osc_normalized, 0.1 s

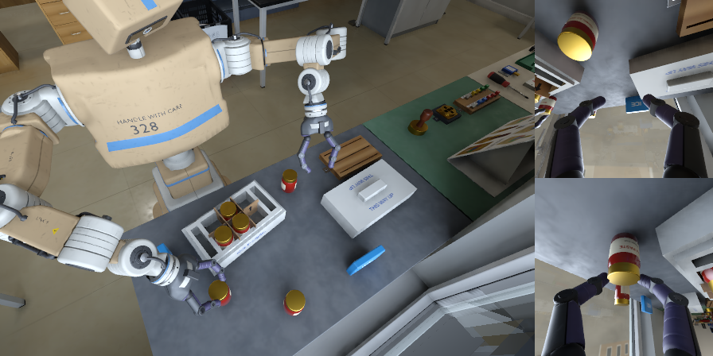R 580 -66 77, 35 45 -82, -79 61 0, 39, tips 0 -28 145, 0 27 146. L 437 332 149, 55 -15 -82, 27 96 0, 55, tips 0 36 146, 0 -35 146. Base. Camera 750 -44 741, -49 31 -82, 51 86 2

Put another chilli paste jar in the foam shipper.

[-0.002, 0.003, 0.023, 0.000, 0.000, 0.000, 0.62, 0.000, -0.007, 0.005, 0.000, 0.014, 0.008, 0.000, 0.000, 0.000, 0.000, 0.000, 0.000, 0.13, 0.000, 0.000, 0.000, 0.000, 0.000, 0.000, 0.000, 0.000, 0.000]
